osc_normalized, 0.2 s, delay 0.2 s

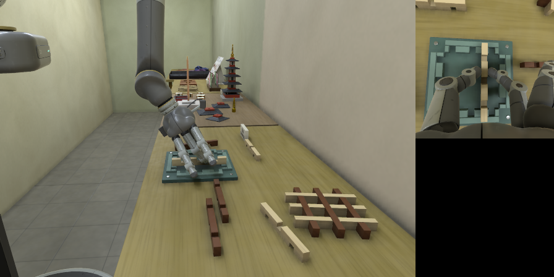R 561 -27 49, 50 -23 -83, -33 -94 6, 12, tips 0 -19 176, 30 122 160, 0 16 178, -30 124 157. Camera 275 -767 378, 36 88 -32, 93 -38 0

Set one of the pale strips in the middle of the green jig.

[0.003, 0.006, 0.006, 0.000, 0.000, 0.000, 1.00, 0.000, 0.019, -0.010, 0.000, -0.040, 0.026, 0.000, -0.023, -0.016, 0.000, -0.030, 0.022]
